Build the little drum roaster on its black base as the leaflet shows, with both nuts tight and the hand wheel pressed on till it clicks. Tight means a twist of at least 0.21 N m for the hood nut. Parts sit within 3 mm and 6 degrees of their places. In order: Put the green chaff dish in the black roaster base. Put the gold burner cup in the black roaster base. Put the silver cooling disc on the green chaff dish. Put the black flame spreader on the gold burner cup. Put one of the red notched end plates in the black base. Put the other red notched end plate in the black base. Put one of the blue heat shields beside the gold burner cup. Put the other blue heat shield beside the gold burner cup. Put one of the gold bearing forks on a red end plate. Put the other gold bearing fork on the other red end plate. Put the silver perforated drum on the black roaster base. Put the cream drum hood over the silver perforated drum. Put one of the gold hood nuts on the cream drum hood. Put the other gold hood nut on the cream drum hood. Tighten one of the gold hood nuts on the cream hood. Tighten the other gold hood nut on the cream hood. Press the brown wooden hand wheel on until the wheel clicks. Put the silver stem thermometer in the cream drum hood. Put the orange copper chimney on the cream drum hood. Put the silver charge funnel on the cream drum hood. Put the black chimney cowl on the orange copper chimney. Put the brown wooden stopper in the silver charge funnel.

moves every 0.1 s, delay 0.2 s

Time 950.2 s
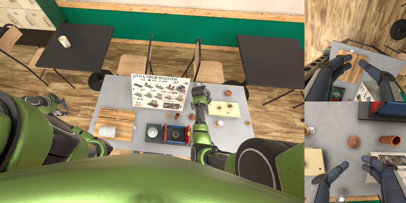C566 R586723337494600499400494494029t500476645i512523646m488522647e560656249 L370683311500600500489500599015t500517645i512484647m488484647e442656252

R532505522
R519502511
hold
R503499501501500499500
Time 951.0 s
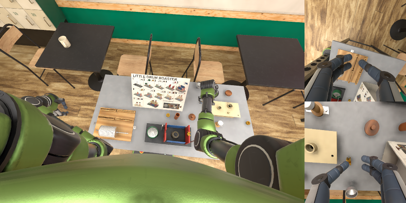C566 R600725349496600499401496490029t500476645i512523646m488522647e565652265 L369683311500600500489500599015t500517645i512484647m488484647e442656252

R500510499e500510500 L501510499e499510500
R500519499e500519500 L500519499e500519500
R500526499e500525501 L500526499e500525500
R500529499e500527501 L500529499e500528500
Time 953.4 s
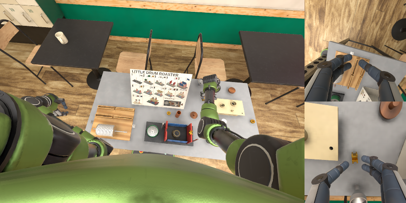C566 R606727359496600500401496490029t500476645i512523646m488522647e569648277 L369683311500600500489500599015t500517645i512484647m488484647e442656252

hold
hold
hold
R500507499
R501514500
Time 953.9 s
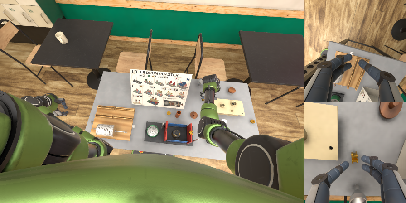C566 R606727359496600500401496490029t500476645i512523646m488522647e569647277 L369683311500600500489500599015t500517645i512484647m488484647e442656252

R501521501500501500500
R501524500
R500521500501502500500
R500515500
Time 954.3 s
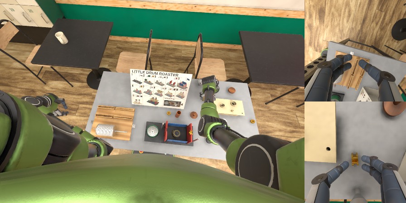C566 R606732360496600499401496491029t500476645i512523646m488522647e569647279 L369683311500600500489500599015t500517645i512484647m488484647e442656252

R500508499
R500503498500500500500
hold
hold
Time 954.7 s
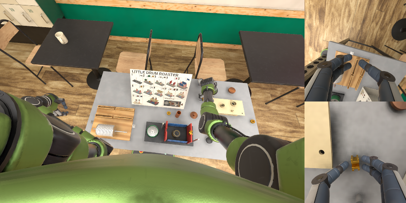C566 R606737360496600500400496492029t500476645i512523646m488522647e570645282 L369683311500600500489500599015t500517645i512484647m488484647e442656252

hold
Rt500505500i500496500m500495500
hold
Rt500505500i500496500m500495500
Rt500505500i500496500m500495500
Rt500505500i500496500m500495500
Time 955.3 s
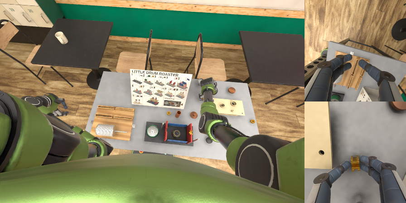C566 R606737360496600500400496492021t500481645i512520646m488518647e570645282 L369683311500600500489500599015t500517645i512484647m488484647e442656252

Rt500505500i500496500m500495500
Rt500500499i500496500m500500499
Rt500503499i500498500m500497499
Rt500509496i500494498m500492497
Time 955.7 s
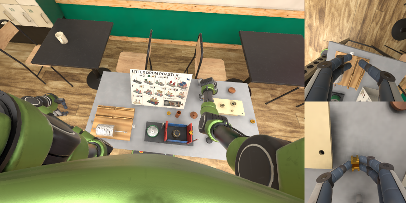C566 R606737360496600500400496492014t500484646i512516647m488515647e570645282 L369683311500600500489500599015t500517645i512484647m488484647e442656252

Rt500516494i500491496m500488496
R500492500t500517493i500489495m500487495
R500478500t500515493m500487495
R500460499
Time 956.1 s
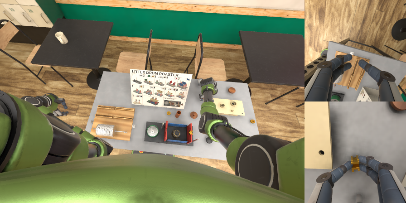C566 R606737360496600500400496492011t500486645i512515646m488515647e570645282 L369683311500600500489500599015t500517645i512484647m488484647e442656252

R500445497501500500500t500514494i500489496
R497437493502502498500m500486495
R493435487505505495500
R488443480507508491500
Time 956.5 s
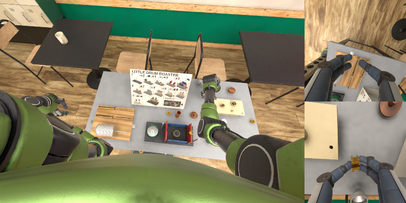C566 R606724360496600501400496492011t500487644i512515646m488515647e569647277 L369683311500600500489500599015t500517645i512484647m488484647e442656252

R484456475510511488500
R484470474510511488500
R487481478508510490500
R491489485505507493500
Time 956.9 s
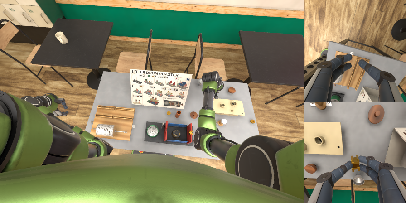C566 R602706354507599510400506501011t500487644i512515646m488515647e564652266 L369683311500600500489500599015t500517645i512484647m488484647e442656252

hold
hold
hold
hold
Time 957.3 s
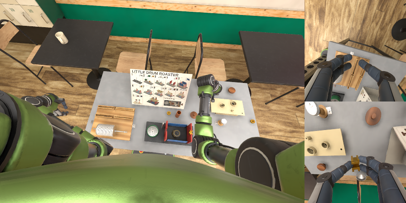C566 R600703350515598515401514509011t500487644i512515646m488515647e562654258 L369683311500600500489500599015t500517645i512484647m488484647e442656252

hold
hold
hold
B498502500
B494509500
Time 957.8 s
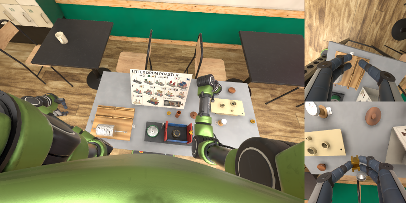C566 R600703350515598515401514509011t500487644i512515646m488515647e561654258 L369683311500600500489500599015t500517645i512484647m488484647e442656252

B488519500
Ri500488495 B481529501
B475538501
B470545501
